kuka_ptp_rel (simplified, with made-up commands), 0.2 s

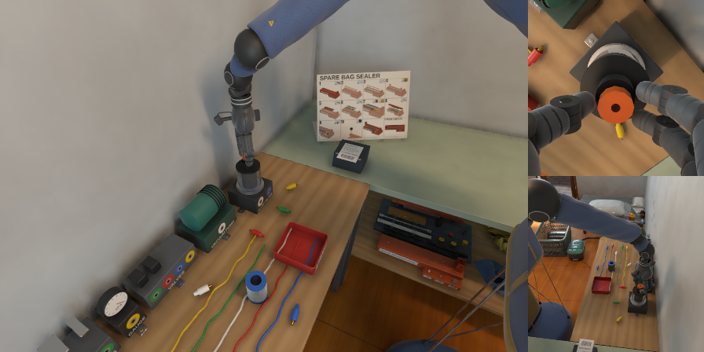R joints 126 3 -146 85 -38 40 -144, 884 -26 202, -1 0 -100, 73 -69 -1, 37, tips 0 -32 177, 15 29 178, -15 27 178. Torso joints 680. Camera 399 528 725, 46 -61 -64, -82 -58 -5

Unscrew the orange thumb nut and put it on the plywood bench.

PTP_REL {A1 -1.85, A2 2.00, A3 4.35, A4 -0.89, A5 -6.22, A6 -1.65, A7 13.50}
GRIP(36.3)
SET_torso({t1 -1.1})
